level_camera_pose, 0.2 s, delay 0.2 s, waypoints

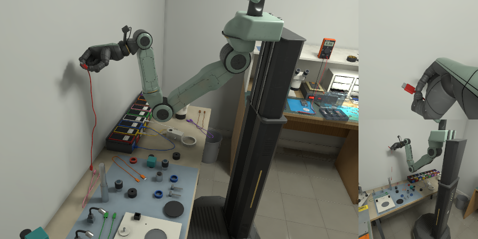R -334 398 989, -38 50 -78, -90 0 43, 0, tips 22 45 129, 25 62 131, 8 53 80, -13 50 71. Base. Camera 1745, 3 52 86, 100 -6 0
R416600497462550422410500543000t500500500i500500500m500500500r500500500 B500500500

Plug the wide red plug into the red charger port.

R417600497t501504498i501496497r500501499
